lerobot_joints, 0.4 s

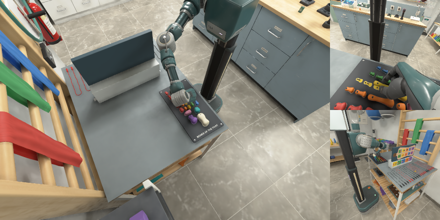R joints 71 -9 -95 54 106 -106 -90, 408 110 852, -6 -43 -90, -97 24 -5, 0, tips 16 35 125, 16 56 126, 7 44 67, -10 42 60, -22 40 54. Torso joints 711. Base. Camera 852 473 1692, -30 -38 -88, -76 65 -2
{"j1.pos": 71.0, "j2.pos": -8.7, "j3.pos": -95.0, "j4.pos": 54.2, "j5.pos": 106.4, "j6.pos": -105.8, "j7.pos": -90.4, "grip.pos": 0, "thumb_x.pos": 15.7, "thumb_y.pos": 35.3, "thumb_z.pos": 125.0, "index_x.pos": 16.0, "index_y.pos": 55.7, "index_z.pos": 126.3, "middle_x.pos": 6.8, "middle_y.pos": 43.6, "middle_z.pos": 67.3, "ring_x.pos": -9.9, "ring_y.pos": 41.9, "ring_z.pos": 59.5, "little_x.pos": -21.7, "little_y.pos": 40.1, "little_z.pos": 54.2, "t1.pos": 711.3, "forward.pos": 0.0, "left.pos": 0.0, "turn_left.pos": 0.0}

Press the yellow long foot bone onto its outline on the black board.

{"j1.pos": 70.4, "j2.pos": -8.7, "j3.pos": -94.9, "j4.pos": 53.2, "j5.pos": 105.8, "j6.pos": -104.8, "j7.pos": -90.9, "grip.pos": 0, "thumb_x.pos": 16.6, "thumb_y.pos": 42.2, "thumb_z.pos": 123.0, "index_x.pos": 17.0, "index_y.pos": 48.8, "index_z.pos": 124.1, "middle_x.pos": 6.8, "middle_y.pos": 43.6, "middle_z.pos": 67.4, "ring_x.pos": -9.9, "ring_y.pos": 42.1, "ring_z.pos": 58.9, "little_x.pos": -21.2, "little_y.pos": 40.5, "little_z.pos": 53.9, "t1.pos": 711.3, "forward.pos": -0.1, "left.pos": 0.1, "turn_left.pos": 0.0}
